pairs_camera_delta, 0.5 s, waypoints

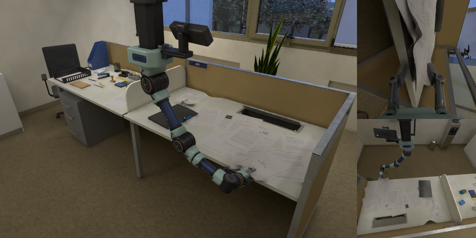R 399 303 1346, 70 -3 71, 23 -94 -27, 50. Base. Camera 1703, -2 -87 -49

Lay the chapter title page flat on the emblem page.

position x=-1 y=+0 z=+0 rotation rx=+0.0 ry=+0.1 rz=+0.0 grip=-40 | base forward=+0 left=+0 turn_left=+0.0
